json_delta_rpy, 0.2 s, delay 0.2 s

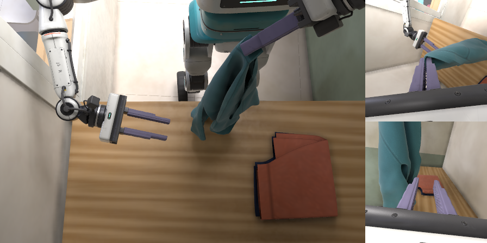R 466 -278 321, 22 95 -21, 97 -23 0, 37. L 387 -92 631, 9 -68 -73, -41 64 -65, 3. Base. Camera 673 -240 1193, -25 2 -97, 6 100 0

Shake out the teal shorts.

{"left": {"position": {"x": 5.0, "y": -0.5, "z": 3.3}, "rotation": {"roll": 2.2, "pitch": 5.8, "yaw": 12.9}, "grip": 0.02}}
